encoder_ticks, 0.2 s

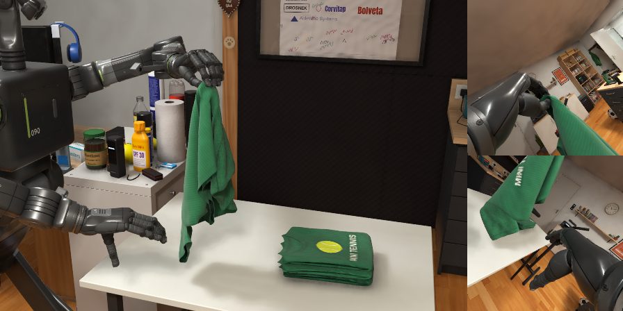R joints 110 72 -137 111 -40 -8 129, 501 -271 975, 41 26 -87, 75 44 49, 96, tips 15 -12 123, 21 106 124, 4 106 125, -13 107 122, -28 104 102. L joints 109 31 -95 103 11 -36 93, 578 -45 1295, 68 -48 -55, -45 32 -83, 0, tips 16 -45 122, 21 -60 126, 4 -57 125, -12 -52 122, -27 -55 109. Torso joints 336. Base. Camera 1019 -1165 1531, -30 90 -32, 95 32 0
3302,2862,492,3314,1596,1959,3516,96,15,-12,123,21,106,124,4,106,125,-13,107,122,-28,104,102,3288,2404,968,3220,2178,1640,3108,0,16,-45,122,21,-60,126,4,-57,125,-12,-52,122,-27,-55,109,336,0,0,2048

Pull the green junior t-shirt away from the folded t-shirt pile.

3336,2835,433,3307,1638,1926,3504,96,15,-12,123,21,106,124,4,106,125,-13,107,122,-28,104,102,3279,2370,967,3207,2174,1609,3115,0,18,-67,111,20,-42,119,5,-50,122,-12,-52,122,-27,-55,109,337,0,0,2048
